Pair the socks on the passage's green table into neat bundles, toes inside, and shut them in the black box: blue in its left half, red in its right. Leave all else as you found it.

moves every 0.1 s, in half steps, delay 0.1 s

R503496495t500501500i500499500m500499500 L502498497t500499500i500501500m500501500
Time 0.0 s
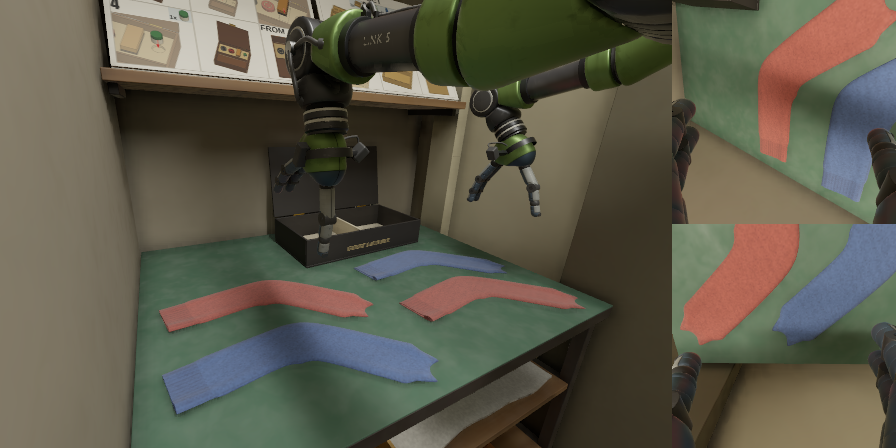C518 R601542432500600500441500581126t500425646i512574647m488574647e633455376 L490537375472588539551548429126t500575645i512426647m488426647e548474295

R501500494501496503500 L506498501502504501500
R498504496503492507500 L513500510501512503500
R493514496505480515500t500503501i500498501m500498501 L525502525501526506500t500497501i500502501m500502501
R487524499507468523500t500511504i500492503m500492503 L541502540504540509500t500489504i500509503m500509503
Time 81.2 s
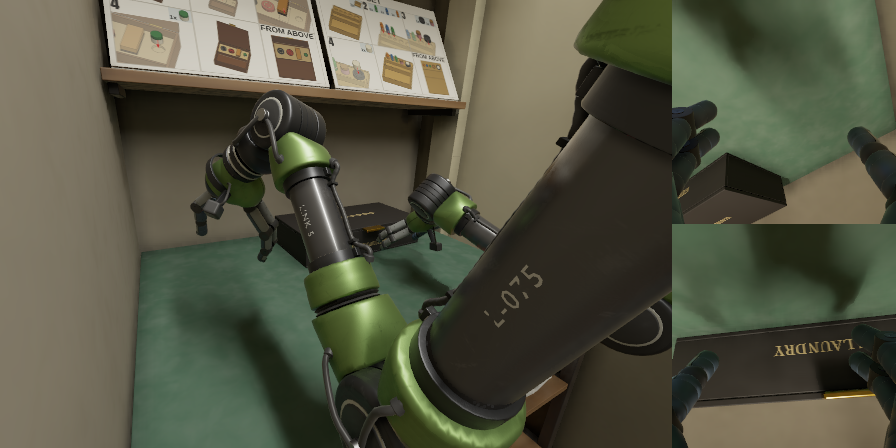C518 R548575450464571561414500449104t500439646i512560647m488560647e612560351 L460550377482593532404476514100t500559645i512442646m488442647e522559301

R577452462491482482500t500495500i500505500m500506500
R585432482492482480500
R589420497492482480500t500494500i500507500m500507500
R584416506493484483500i500504500m500503500
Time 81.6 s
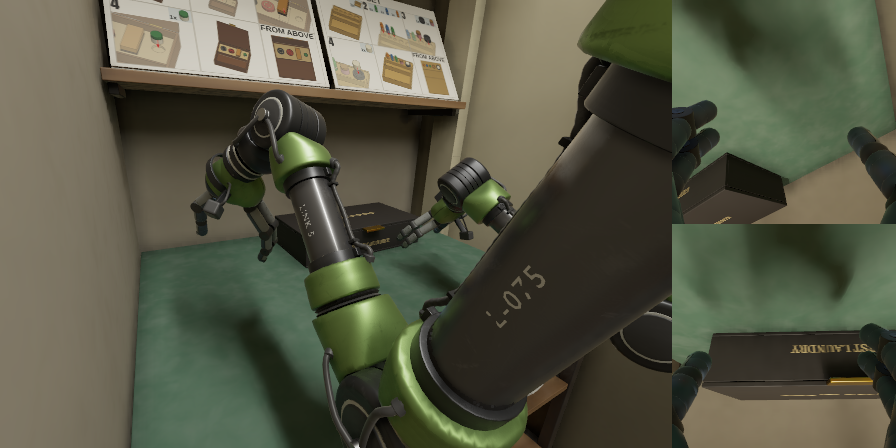C518 R562566444466577553420506440115t500433646i512565647m488566647e618562346 L460550377482593532404476514100t500559645i512442646m488442647e522559301

R568430507495488488500t500496500i500504500m500504500
R547448508497492492500m500502500
R527472504498496495500
R513486502
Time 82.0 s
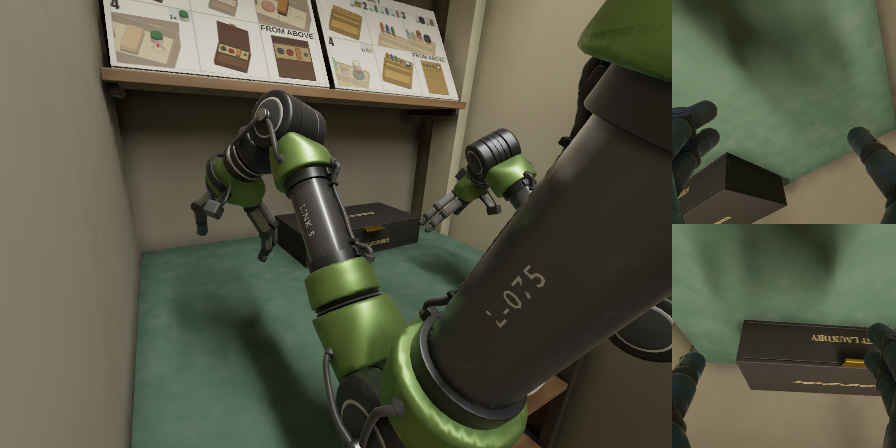C518 R573555445468581548426509434125t500429645i512570647m488571647e619562349 L460550377482593532404476514100t500559645i512442646m488442647e522559301

hold
hold
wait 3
R499500497
hold
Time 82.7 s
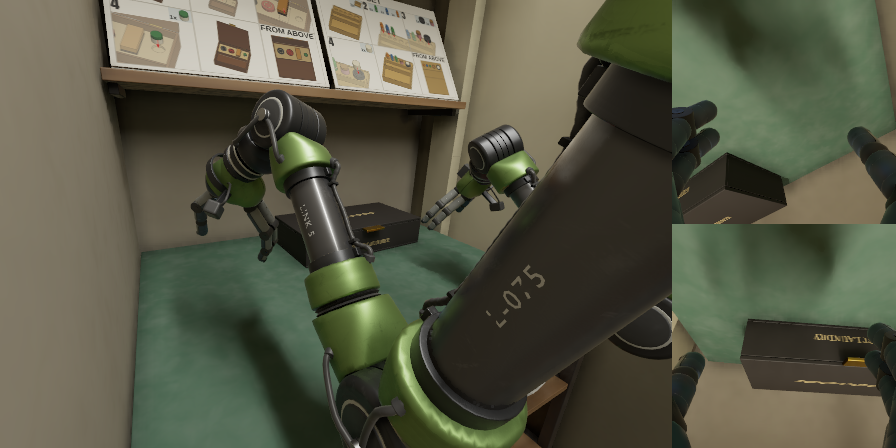C518 R574554445468582548426510434125t500428645i512571647m488571647e619562350 L460550377482593532404476514100t500559645i512442646m488442647e522559301

R499500497
hold
hold
hold
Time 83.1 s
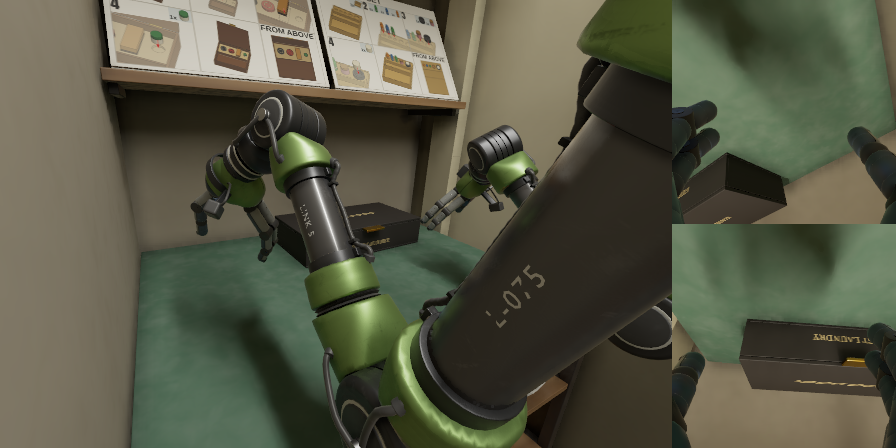C518 R573554445468582548426510434125t500428645i512571647m488571647e619562350 L460550377482593532404476514100t500559645i512442646m488442647e522559301

hold
hold
hold
hold
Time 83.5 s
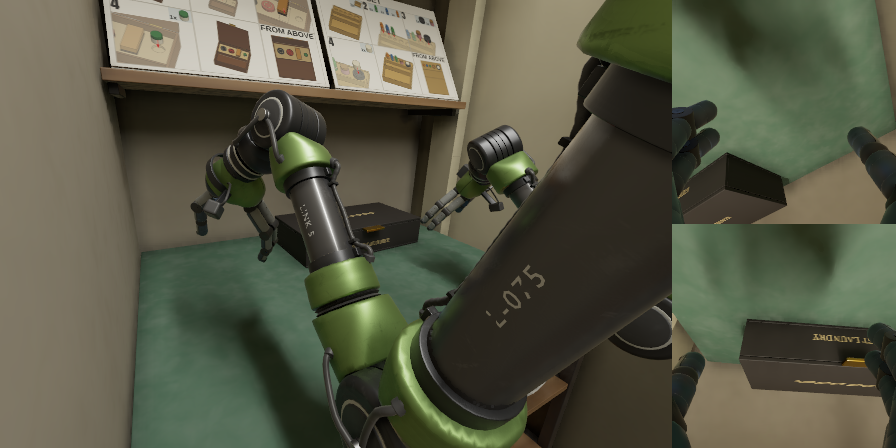C518 R573554445468582548426510434125t500428645i512571647m488571647e619562350 L460550377482593532404476514100t500559645i512442646m488442647e522559301

done
